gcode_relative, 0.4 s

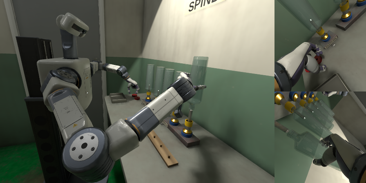R 671 -221 1032, 96 28 -2, -28 96 -1, 66, tips 15 7 125, 21 91 128, 4 85 126, -12 86 122, -27 87 110. L 440 339 813, 0 0 -100, -100 0 0, 44, tips 16 -17 124, 24 -76 125, 6 -77 125, -10 -40 66, -21 -39 59. Base. Camera 304 -748 1166, 15 94 -30, 99 -15 4

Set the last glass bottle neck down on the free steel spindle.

T1 G91 G1 X0.0 Y-0.3 Z-28.5 A0.0 B0.0 C0.0 S51.7
